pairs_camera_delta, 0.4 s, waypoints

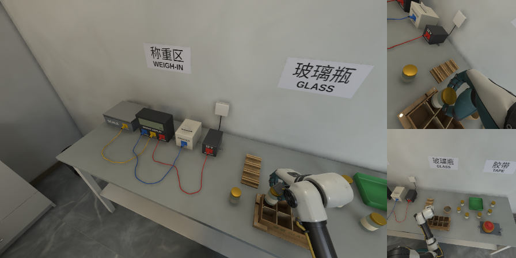R 312 230 590, 0 77 64, 0 -64 77, 37, tips 15 19 124, 24 72 125, 6 71 125, -10 42 56, -22 42 51. Base. Camera 705, 0 -76 -65

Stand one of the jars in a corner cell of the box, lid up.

position x=+1 y=+13 z=+10 rotation rx=+1.0 ry=+0.9 rz=-1.1 grip=-15 thumb thumb_x=+1 thumb_y=+17 thumb_z=-3 index index_x=-1 index_y=-9 index_z=-2 middle middle_x=+0 middle_y=-7 middle_z=-2 ring ring_x=+0 ring_y=+0 ring_z=+1 little little_x=+1 little_y=+0 little_z=+1 | base forward=+0 left=+0 turn_left=+0.0
